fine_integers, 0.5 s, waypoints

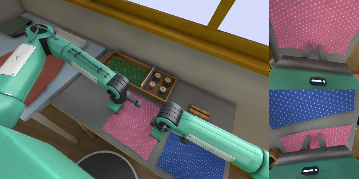R 412 -122 13, 0 0 -100, -100 4 0, 28. L 417 89 13, -1 0 -100, -100 6 1, 28. Base. Camera 203 -83 609, 51 24 -83, 51 -86 6
41202,-12248,1303,-21723,22672,-4,2764,41677,8862,1317,21553,-22785,-103,2773,0,0,0

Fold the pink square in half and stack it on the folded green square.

41188,-12253,1122,-21658,22703,-33,1908,41665,8867,1127,21435,-22847,-154,2171,-1,-8,4
